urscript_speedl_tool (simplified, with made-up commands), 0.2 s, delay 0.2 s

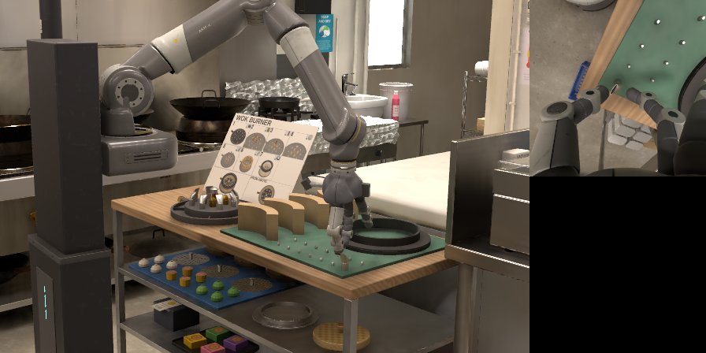R 191 552 1825, 1 100 5, 40 -5 92, 26, tips 0 -26 176, 30 122 159, 0 23 178, -30 125 157. Camera 632, 0 21 98, 100 -1 0

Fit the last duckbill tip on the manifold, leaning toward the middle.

speedl(in_tool([-0.001, 0.002, 0.026, 0.00, 0.00, 0.00]), a=5)
rq_move(212)
set_thumb([0.000, 0.000, 0.000])
set_index([0.000, 0.000, 0.000])
set_middle([0.000, 0.000, 0.000])
set_ring([0.000, 0.000, 0.000])
